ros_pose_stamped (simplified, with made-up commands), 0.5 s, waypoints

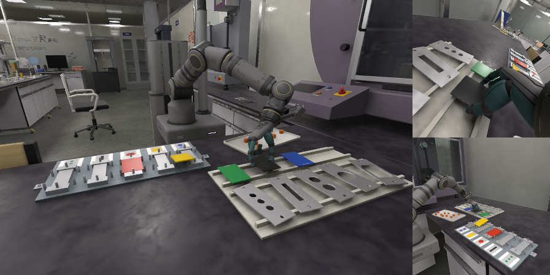R 600 90 835, 34 0 -94, 0 -100 0, 34, tips 13 8 105, 13 72 105, 6 37 58. Base. Camera 1055 -261 1112, -87 34 -35, 37 93 -1
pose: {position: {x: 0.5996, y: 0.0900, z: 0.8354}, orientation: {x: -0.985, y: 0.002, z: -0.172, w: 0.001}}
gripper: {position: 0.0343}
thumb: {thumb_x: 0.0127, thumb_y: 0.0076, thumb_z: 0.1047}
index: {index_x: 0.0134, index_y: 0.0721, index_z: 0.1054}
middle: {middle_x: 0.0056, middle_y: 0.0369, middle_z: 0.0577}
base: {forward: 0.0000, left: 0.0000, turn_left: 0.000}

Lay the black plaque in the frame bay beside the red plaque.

pose: {position: {x: 0.5624, y: -0.0167, z: 0.8641}, orientation: {x: -0.985, y: 0.002, z: -0.172, w: 0.001}}
gripper: {position: 0.0195}
thumb: {thumb_x: 0.0137, thumb_y: 0.0225, thumb_z: 0.1034}
index: {index_x: 0.0141, index_y: 0.0586, index_z: 0.1044}
middle: {middle_x: 0.0056, middle_y: 0.0369, middle_z: 0.0545}
base: {forward: 0.0000, left: -0.0002, turn_left: 0.000}
